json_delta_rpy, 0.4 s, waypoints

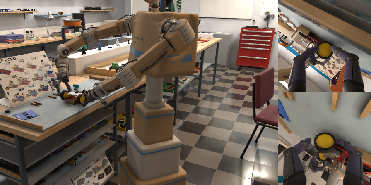R 458 -329 51, 7 63 -77, -69 -53 -50, 74, tips 0 -46 145, 0 45 146. L 357 -194 50, 21 -84 -50, 64 51 -57, 33, tips 0 25 146, 0 -24 147. Base. Camera 654 1267 588, -38 -87 -32, -92 40 2

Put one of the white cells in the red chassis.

{"right": {"position": {"x": -1.4, "y": -14.8, "z": 17.6}, "thumb": {"thumb_x": 0.0, "thumb_y": -0.5, "thumb_z": -0.1}, "index": {"index_x": 0.0, "index_y": 0.1, "index_z": 0.0}}, "left": {"position": {"x": -10.3, "y": 13.0, "z": 26.5}, "grip": 0.25, "thumb": {"thumb_x": 0.0, "thumb_y": -1.3, "thumb_z": 0.0}, "index": {"index_x": 0.0, "index_y": 0.7, "index_z": 0.5}}, "base": {"forward": -0.1, "left": -0.2, "turn_left": 0.0}}
